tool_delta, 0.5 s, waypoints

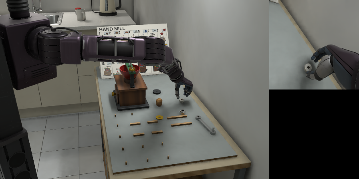R 225 606 1102, 0 100 0, 86 0 52, 35, tips 12 15 105, 20 63 105, 5 64 105, -8 34 56, -18 33 50. Base. Camera 656, 0 46 89, 100 0 0

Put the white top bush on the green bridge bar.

R499501521500500500501t500500500i501501500m500499500r500500500l500500499
